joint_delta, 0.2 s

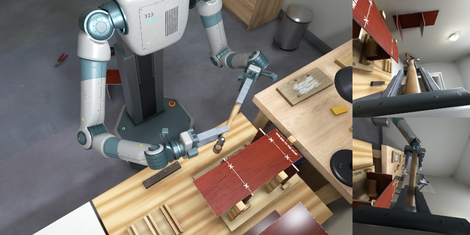R joints 28 28 -24 106 -73 54 -144, 596 -26 1109, 16 99 0, 0 0 100, 23. L joints 6 15 2 131 -102 61 -124, 536 87 1108, 51 -86 0, 3 2 100, 57. Torso joints 784. Base. Camera 897 -455 1987, -43 31 -85, 54 84 3

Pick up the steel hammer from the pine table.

R500500501501501500499477 L506493489496486498503500
